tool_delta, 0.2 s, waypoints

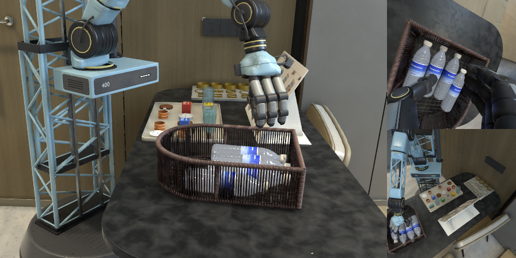R 200 336 1068, 16 95 -26, 19 -29 -94, 62, tips 0 -45 175, 30 41 178, 0 41 178, -30 41 178. Base. Camera 523, 1 33 94, 100 -2 0

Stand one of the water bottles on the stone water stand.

R514500540486486546504t500499500i500503500m500503500r500503500 B500500500
